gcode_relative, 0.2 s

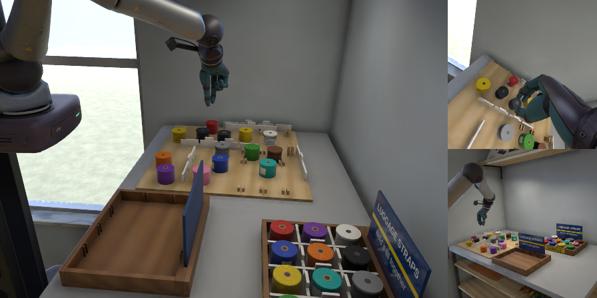R 536 140 167, 0 0 -100, 12 99 0, 15, tips 15 31 125, 24 62 125, 6 62 126, -10 40 66, -22 39 59. Base. Camera 576 -857 455, 1 91 -41, 100 0 2

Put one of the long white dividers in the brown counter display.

G91 G1 X0.3 Y0.7 Z-17.1 A0.0 B0.0 C0.0 S15.4
